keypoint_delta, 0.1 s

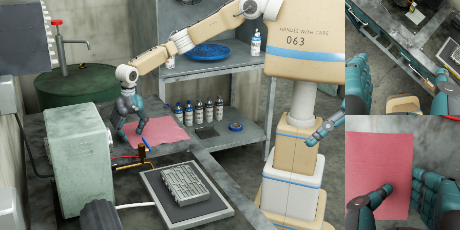R -202 809 1514, -1 100 0, -93 -1 -38, 47, tips 0 -38 180, 43 35 183, 14 35 183, -14 35 183, -43 35 183. L 480 589 948, -41 82 -40, -87 -21 45, 156, tips 0 97 180, 43 -93 183, 14 -93 183, -14 -93 183, -43 -93 183. Camera 837, -1 44 90, 100 2 0

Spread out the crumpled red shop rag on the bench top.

R503505501492500497505500503t500505499i500497500m500497500r500497500l500497500 L500500500
